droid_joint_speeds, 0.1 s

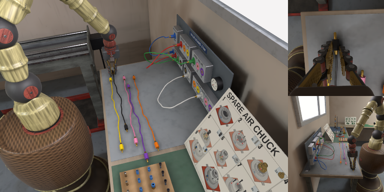R joints -26 5 39 102 23 33 -73, 441 267 784, -5 21 -98, 98 -16 -9, 14. Torso joints 89. Base. Camera 256 -801 1506, 24 71 -66, 91 -40 -9

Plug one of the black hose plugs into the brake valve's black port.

[0.03, -0.13, -0.08, 0.07, -0.07, 0.10, 0.09, 1.00, 0.000, 0.000, 0.000, 0.00]
